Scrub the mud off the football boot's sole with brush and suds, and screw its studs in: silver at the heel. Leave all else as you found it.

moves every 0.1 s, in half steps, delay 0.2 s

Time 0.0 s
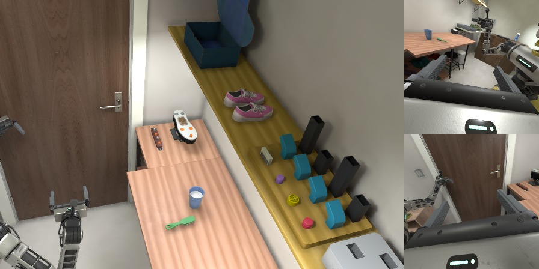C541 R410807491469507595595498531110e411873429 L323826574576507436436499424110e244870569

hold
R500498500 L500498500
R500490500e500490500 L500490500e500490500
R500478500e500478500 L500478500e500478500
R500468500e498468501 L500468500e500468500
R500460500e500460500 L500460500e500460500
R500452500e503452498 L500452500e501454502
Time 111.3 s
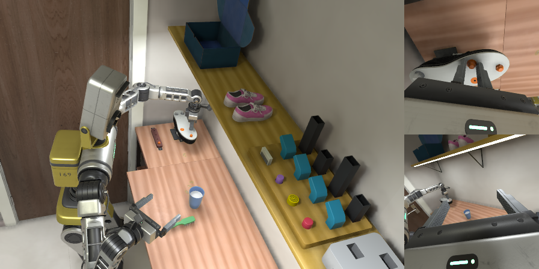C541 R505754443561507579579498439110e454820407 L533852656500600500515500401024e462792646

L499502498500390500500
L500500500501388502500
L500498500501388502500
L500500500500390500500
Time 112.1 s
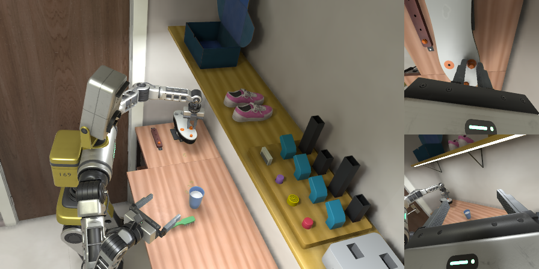C541 R505754443561507579579498439110e454820407 L533852656500600500597500525024e462793646

L500500500500392500500
L500500500500402500500
L500500500500420500500
L500500500501454502500
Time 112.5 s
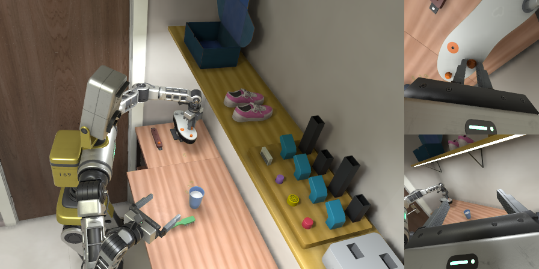C541 R505754443561507579579498439110e454820407 L533852656500600500550500587024e462794646

L500502500501484502500
hold
L500500500500500500476
hold
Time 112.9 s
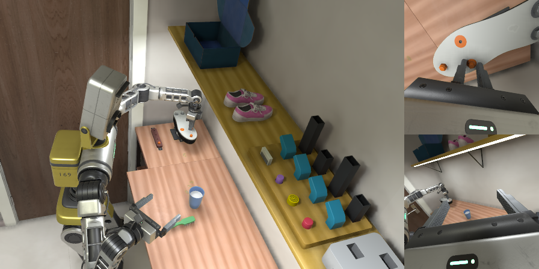C541 R505754443561507579579498439110e454820407 L533852656500600500530500595024e462794646

hold
hold
hold
hold
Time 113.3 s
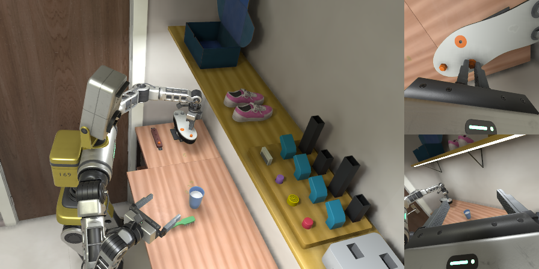C541 R505754443561507579579498439110e454820407 L533852656500600500530500595014e462794646

L500500500500548500500
L500500500499594498500
L500500500500608500500
L500500500500610500500e501490502
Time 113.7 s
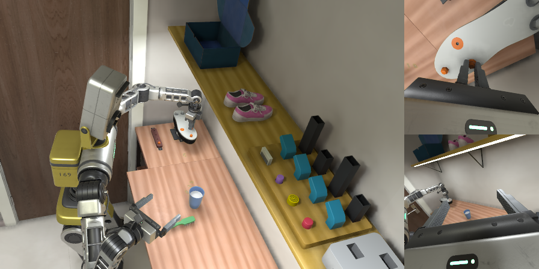C541 R505754443561507579579498439110e454820407 L533852656500600500561500579014e462794646

L500500500498612501500
L500500500498612501500
L500500500498610501500
L500500500498610501500
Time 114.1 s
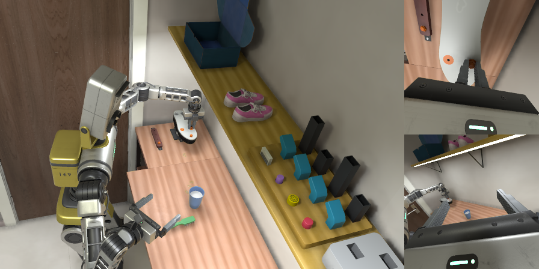C541 R505754443561507579579498439110e454820407 L533852655500600500600500508014e462793646

L500500500498612501500
L500500500498612501500
L500500500501610502500
L500500500501610502500
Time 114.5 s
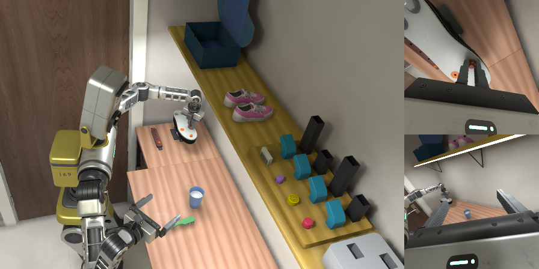C541 R505754443561507579579498439110e454820407 L533852655501600500573500431014e461793646

L502500499501612502500
L502500499501612502500
L502500499500612500500
L502500499500612500500
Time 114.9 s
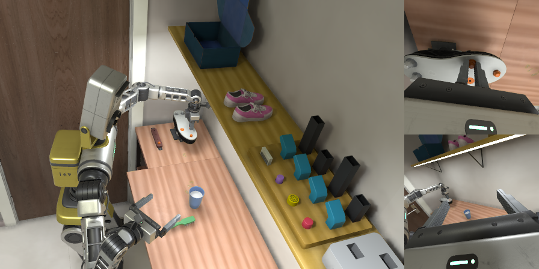C541 R505754443561507579579498439110e454820407 L533852656500600500498500400014e462792646

L502500499500610500500
L502500499502610499500
L502500499500612500500
L502500499500612500500
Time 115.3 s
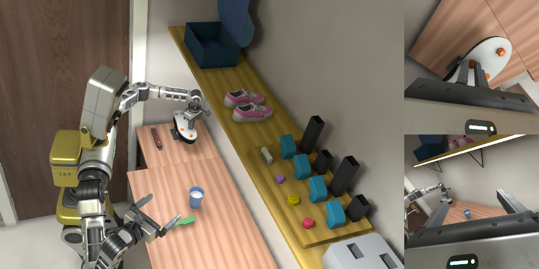C541 R505754443561507579579498439110e454820407 L533852656500600500424500434014e462792646

L502500499502612499500
L502500499500612500500
L502500499500610500500
L502500499500606500500
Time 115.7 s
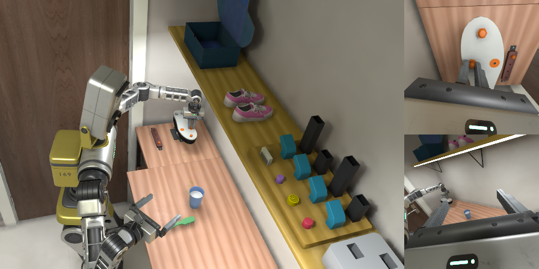C541 R505754443561507579579498439110e454820407 L533852656499600500401500513014e462792646

L502500499500584500500
L502500499499558498510
L500500500499530498500
hold
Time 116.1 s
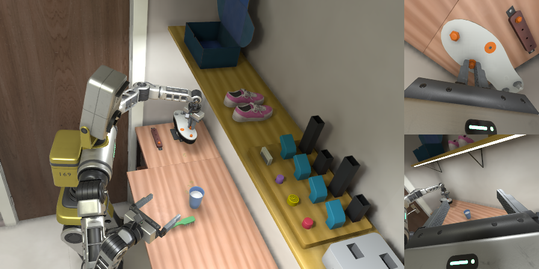C541 R505754443561507579579498439110e454820407 L533852656500600500428500569016e462792646

hold
L500500500500492500500
L500500500501454502500e500492500
L500500500501412502500
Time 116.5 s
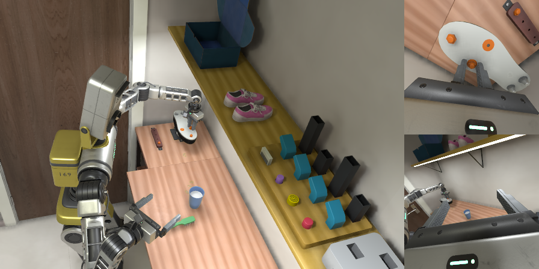C541 R505754443561507579579498439110e454820407 L533852656500600500429500570024e462792646

L500498500500392500500
L500500500500388500500
L498502501500388500500
L500500500500390500500
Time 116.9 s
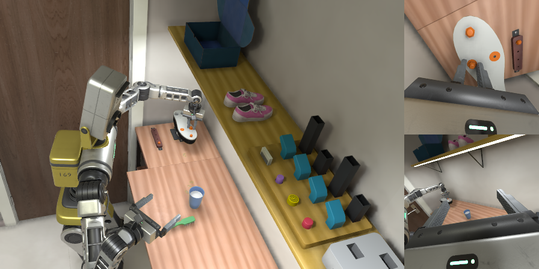C541 R505754443561507579579498439110e454820407 L533852655500600500400500504024e462791646

L500500500500390500500
L500500500500388500500
L500500500500388500500
L500500500500390500500
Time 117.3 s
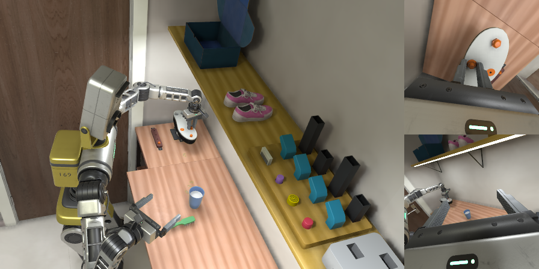C541 R505754443561507579579498439110e454820407 L533852656500600500430500428024e462792646

L500500500500390500500
L500500500501388502500
L500500500501388502500
L500500500502390499500
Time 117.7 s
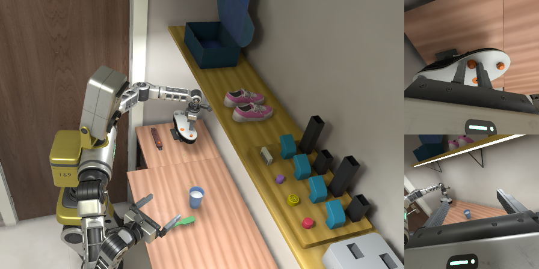C541 R505754443561507579579498439110e454820407 L533852656500600500506500400024e462793646

L500500500502390499500
L500500500500388500500e500496500
L500500500500388500500
L500500500500390500500
